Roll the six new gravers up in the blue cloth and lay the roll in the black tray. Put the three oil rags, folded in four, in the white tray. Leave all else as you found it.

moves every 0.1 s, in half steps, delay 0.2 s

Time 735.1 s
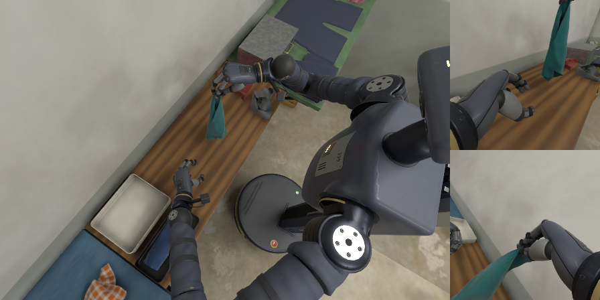C567 R502632352437577490424436488000t513541625i525546624m506550627r490543556l478542551e598665396 L486686303542574552554526420039t515481624i524426626m507426625r490460566l479461560e499615195

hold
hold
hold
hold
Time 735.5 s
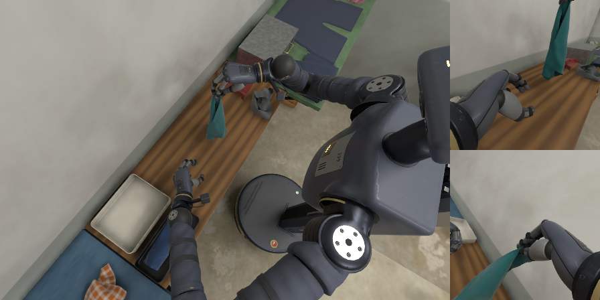C567 R502632352437577490424436488000t513541625i525546624m506550627r490543556l478542551e598665396 L486686303542574552554526420039t515481624i524426626m507426625r490460566l479461560e499615195

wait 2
R502500499 L502498499
R502500499500496500500 L503498501501498497500
R504500500500490500500e514488518 L505496502502498495500
R505498502500484500500 L507494506501498493500
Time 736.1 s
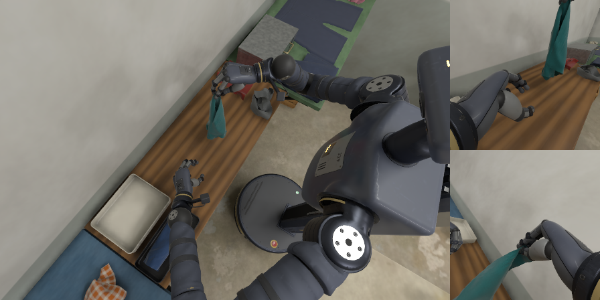C567 R502632352437577490424436488000t513541625i525546624m506550627r490543556l478542551e598665396 L486686303542574552554526420039t515481624i524426626m507426625r490460566l479461560e499615195

R505498502500482500500 L508492508501496493500t500499500i500501500
R507500501500480500500 L509492507502494490500
R507502501500476500500 L509492507502494490500
R507500501500474500500 L511492506502494490500
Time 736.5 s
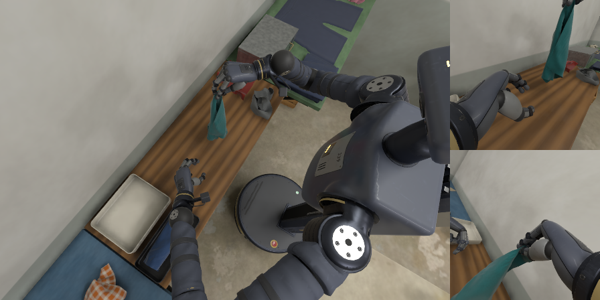C567 R503632352438577483426436479000t513541625i525546624m506550627r490543556l478542551e602661401 L488685304545571555558524422039t515480624i524427626m507426625r490460566l479461560e499616195

R507500501500472500500 L512492508503492488500
R507500501498472501500 L513490510505492487500
R507500501497472499500 L513490510505492487500
R507500501499470498500 L514490512505490487500m500501500
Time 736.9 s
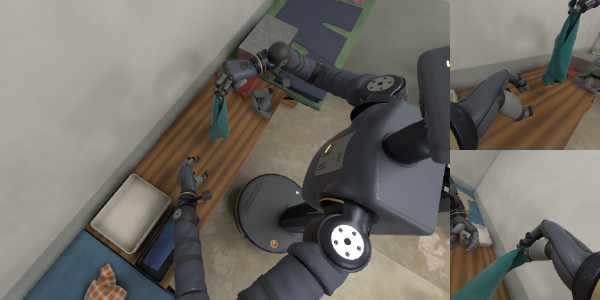C567 R505632352443577471432436464000t513541625i525546624m506550627r490543556l478542551e606657406 L490682306548565559564521426038t515480624i524427626m507426625r490460566l479461560e500618194

R507500501500470500500 L515488511507490486500i500501500m499500500
R507500501500470500500 L515490509507490486500t500496500i500503500m499502500r500500499l500500499
R506498499500470500500 L515488511507490486500t500499500i500501500m500501500r500499500l501500500
R506498499500472500500 L515488511507490486500t500497500i500502500m500502500r500500499l500500499
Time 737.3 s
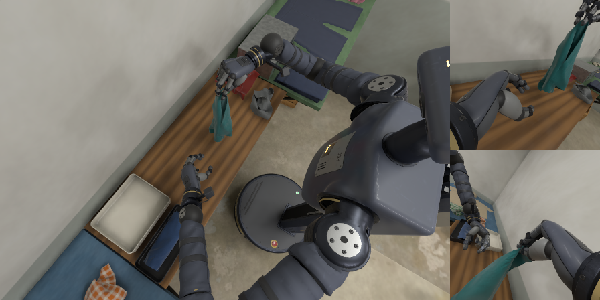C567 R506633352451577458442436450000t513541625i525546624m506550627r490543556l478542551e604655407 L493680309550557565571517431037t515480624i524428626m506427625r490460566l479461560e502622192

R504500500500472500500 L515488511509490485500t500501500i500499500m500500501r500500501l500500501
R504500500500472500500 L515488511509490485500
R504498500500474500500 L516488513509490485500
R504500500500472500500 L516490513507488486500
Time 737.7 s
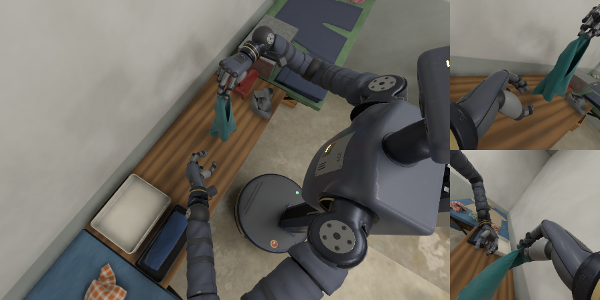C567 R508632351462577449454436438000t513541625i525546624m506550627r490543556l478542551e599655405 L497677311550548572578513438034t515478624i524429626m506428625r490460566l479461559e505628190

R503500501500470500500 L517490510508488488500m500501499
R502498499500470500500 L515490509510490487500
R504500498499468498500 L515490511510490487500i500501500r500500499
R502500499501468497500 L514490512511490489500t500499500
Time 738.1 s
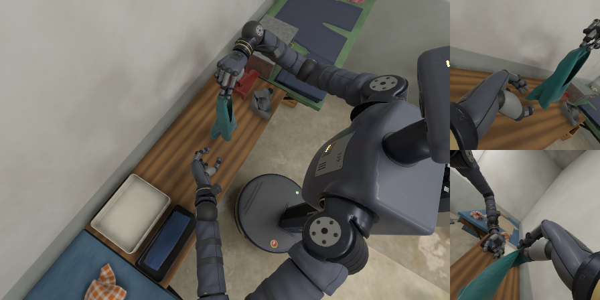C567 R509632351473576441469435430000t513541625i525546624m506551627r490543556l478542551e591653402 L500674314548538579583508445035t515478624i524428626m506428625r490460567l479461560e512640187

R502500499502470499500 L513490510509490490500t500500501
R502500499500470500500 L512490508509490490500t500495500i500503500m500502500r500500499l500500499
R502500499500472500500 L511492506508490492500t500499500i500501500m500499500r500499500
R502500499500474500500m499486492 L511492506508492492500i500499500m500500501r500500501
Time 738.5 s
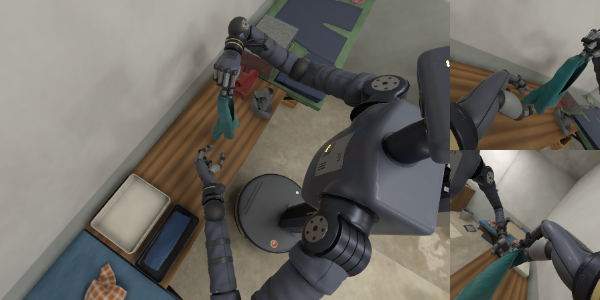C567 R510632351489577437486436425000t513541625i525546624m506551627r490543556l478542551e582650399 L503672317545528585588504452034t515478625i524429626m506429625r490460566l479461560e521653187

R502500499500476500500 L509494507508492492500i500499500r500500501
R502500499502478499500 L509496507507494495500m500501500
R502500499502482499500 L509496505505496496500l500500501
R502498499500486500500 L506496504503496497500
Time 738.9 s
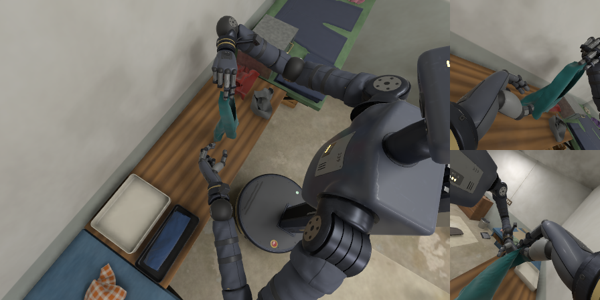C567 R511632351501576435502435424000t513541625i525546624m506551627r490543556l478542551e575646396 L505670318541521589591501458033t515477624i524429626m506429626r490460566l478461559e529662188

R502500499500490500500 L503496503503496497500
R500500500
hold
R500500500
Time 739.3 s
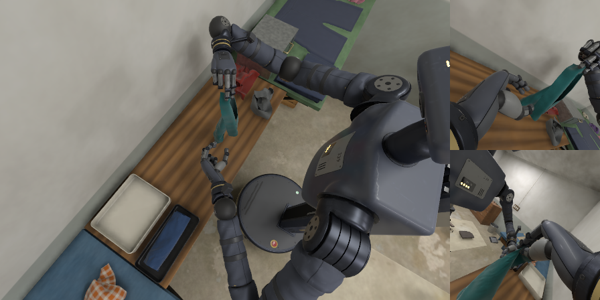C567 R512632351507576436509436424000t513541625i525545624m506551627r490543556l478542551e572644395 L506669319539517591592500461032t515477624i524430626m506430625r490460566l478461560e533665189

hold
hold
hold
hold
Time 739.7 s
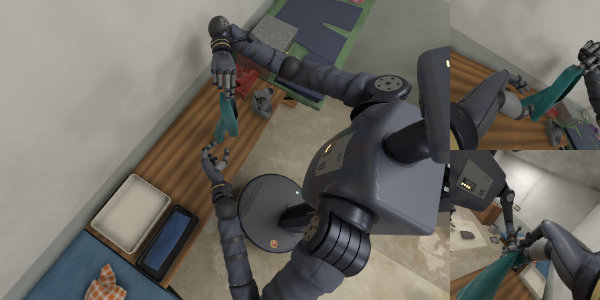C567 R512632351507577436509436424000t513541625i525545624m506551627r490543556l478542551e572644395 L506669319539517591592500461032t515477624i524430626m506430625r490460566l478461560e532665189

hold
hold
hold
hold
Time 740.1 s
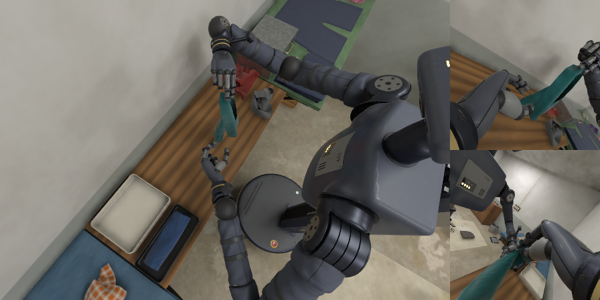C567 R512632351507577436509436424000t513541625i525545624m506551627r490543556l478542551e572644395 L506669319539517591592500461032t515477624i524430626m506430625r490460566l478461560e532665189

hold
hold
hold
hold
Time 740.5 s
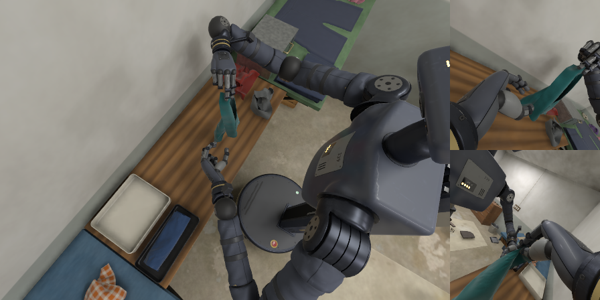C567 R512632351507577436509436424000t513541625i525545624m506551627r490543556l478542551e572644395 L506669319539517591592500461032t515477624i524430626m506430625r490460566l478461560e532665189

hold
hold
L503512512498510501500t500501500i500499500m500499500
L504524524496518502500t500502500i500498500m500498500
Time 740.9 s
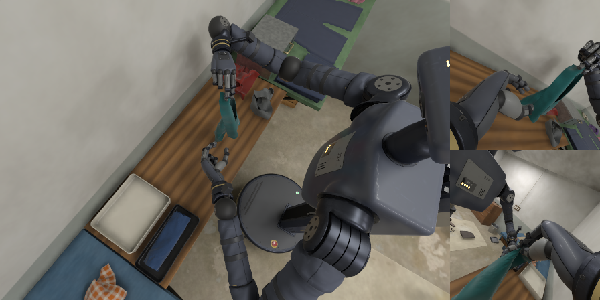C567 R512632351507577436509436424000t513541625i525545624m506551627r490543556l478542551e572644395 L506669319539517591592500461032t515477624i524430626m506430625r490460566l478461560e532665189

L501528528496520502500
L503528527496522502500
L502528525494522502500t500501500i500499500m500499500
L499530524495520504500
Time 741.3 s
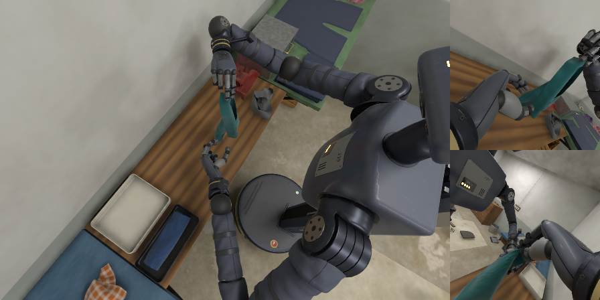C567 R512632351507577436509436424000t513541625i525545624m506551627r490543556l478542551e572644395 L507674324550519584586500449036t515479624i524428626m506428625r490460566l478461560e516655194

L500530526495522504500
L503530527494524502500t500502500i500498500m500498500
L502528525494520502500
L504524520495516504500i500499500
